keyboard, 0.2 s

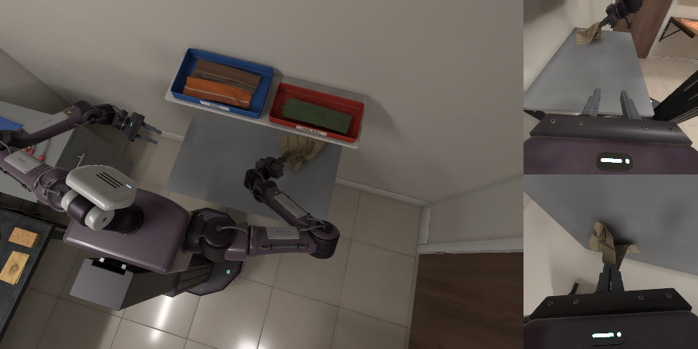R 87 1160 403, 56 59 58, -83 39 41, 2. L -446 1108 489, 84 47 -26, -29 -1 -96, 36. Base. Camera 2041, 0 96 28, 100 0 0

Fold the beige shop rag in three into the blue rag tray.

R> a8 r4 s6 k3 q6 l1
